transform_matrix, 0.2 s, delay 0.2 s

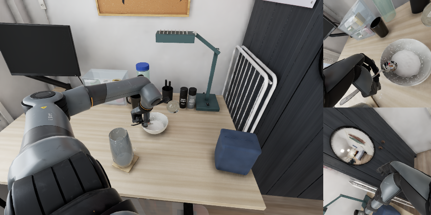R 578 -63 371, 37 93 -7, 89 -38 -24, 96, tips 17 -13 122, 29 106 124, 6 107 125, -18 107 121. L 402 575 93, -14 -18 -97, 4 -98 17, 0, tips 17 -40 107, 24 -51 109, 6 -44 69, -13 -41 61. Camera 105 67 650, 51 61 -60, 77 -64 0
right matrix: 0.254 0.893 0.370 0.578 -0.024 -0.377 0.926 -0.063 0.967 -0.244 -0.074 0.371; gripper: 0.096; thumb: 0.017 -0.013 0.122; index: 0.029 0.106 0.124; middle: 0.006 0.107 0.125; ring: -0.018 0.107 0.121
left matrix: 0.990 0.039 -0.138 0.402 0.014 -0.984 -0.177 0.575 -0.143 0.174 -0.974 0.093; gripper: 0.000; thumb: 0.017 -0.040 0.107; index: 0.024 -0.051 0.109; middle: 0.006 -0.044 0.069; ring: -0.013 -0.041 0.061

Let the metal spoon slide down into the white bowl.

right matrix: 0.254 0.894 0.370 0.578 -0.024 -0.376 0.926 -0.063 0.967 -0.244 -0.074 0.371
left matrix: 0.945 0.068 -0.321 0.400 -0.007 -0.974 -0.227 0.567 -0.328 0.217 -0.919 0.081; thumb: 0.017 -0.042 0.106; index: 0.024 -0.048 0.108
